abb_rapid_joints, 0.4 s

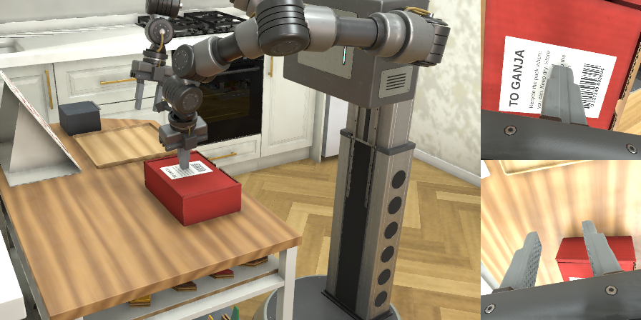R joints 117 42 -122 117 -59 -2 75, 531 -274 177, 27 9 -96, -96 4 -27, 44. L joints 101 -5 -124 75 -44 28 -96, 538 -50 89, -12 -24 -96, -99 8 11, 0. Torso joints 782. Base. Camera 1123 1066 657, -51 -76 -41, -83 56 1
T_ROB_R: MoveAbsJ [116.7,41.7,-122.4,117.2,-58.8,-2.3,74.5], vmax, fine, tool0;
T_ROB_R: g_MoveTo 43.9;
T_ROB_L: MoveAbsJ [101.4,-5.0,-124.2,75.2,-43.9,27.9,-95.7], vmax, fine, tool0;
T_ROB_L: g_MoveTo 0.0;
Set_torso [782.0];
Set_base [0.0,0.0,0.0];

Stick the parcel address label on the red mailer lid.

T_ROB_R: MoveAbsJ [116.7,41.6,-122.2,117.5,-59.1,-2.5,74.9], vmax, fine, tool0;
T_ROB_L: MoveAbsJ [102.9,-2.5,-121.4,84.2,-44.7,23.2,-91.3], vmax, fine, tool0;
T_ROB_L: g_MoveTo 0.1;
